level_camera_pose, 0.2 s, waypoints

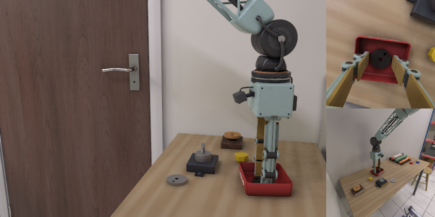R 253 360 786, 0 100 0, 8 0 100, 64. Camera 391, 0 23 97, 100 1 0
R563590446500600500508500600064

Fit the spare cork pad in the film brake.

R563582447499600500507500600074
